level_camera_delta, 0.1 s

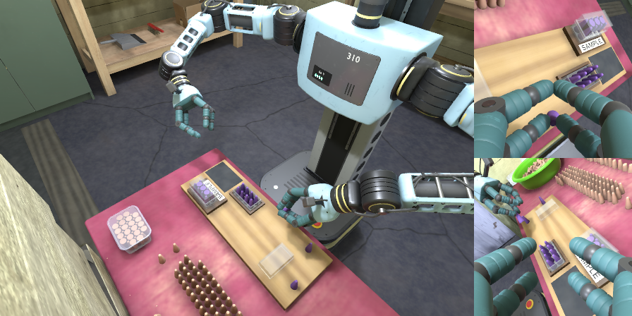R -100 502 575, 44 43 -79, -85 47 -22, 28, tips 19 -22 131, 19 22 131, -19 22 131, -19 -23 131. L 125 573 356, -68 69 25, -12 -44 89, 0, tips 19 7 130, 19 -7 130, -19 -10 131, -19 10 131. Base. Camera 710, 0 73 68, 100 0 0

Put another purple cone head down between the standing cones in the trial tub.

R511501475490508482500t500500500i500500500m500500500r500500500 L483489502520495511500t500498499i500503499m500505498r500494498 B500500500
